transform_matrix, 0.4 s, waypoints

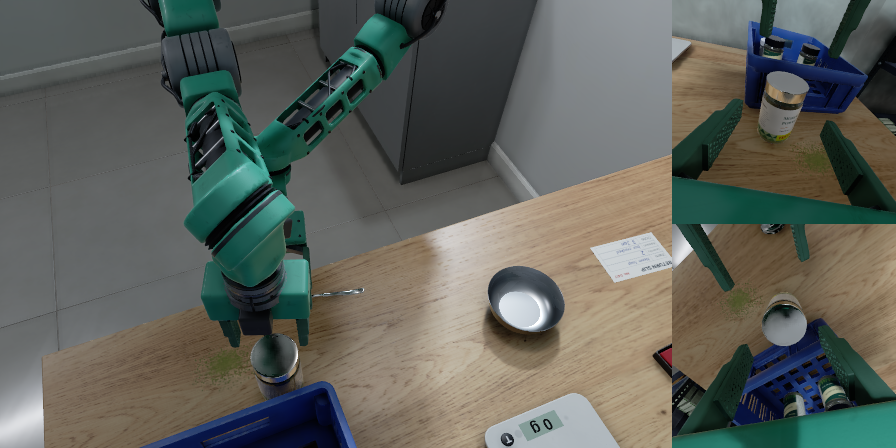R 570 -183 171, 0 0 -100, 19 98 0, 75. L 490 -175 106, 97 -10 -24, -11 -99 0, 90. Base. Camera 877 -154 781, -60 12 -79, 21 98 -1
right matrix: -0.982 0.187 0.005 0.570 0.187 0.982 -0.004 -0.183 -0.006 -0.003 -1.000 0.171; gripper: 0.075
left matrix: 0.238 -0.106 0.965 0.490 -0.026 -0.994 -0.103 -0.175 0.971 -0.001 -0.240 0.106; gripper: 0.090
base: 0.000 0.000 0.000

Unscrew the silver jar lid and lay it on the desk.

right matrix: -0.812 0.583 0.003 0.571 0.583 0.812 0.002 -0.182 -0.001 0.003 -1.000 0.114
left matrix: 0.239 -0.106 0.965 0.576 -0.026 -0.994 -0.103 -0.182 0.971 -0.001 -0.241 0.062; gripper: 0.080
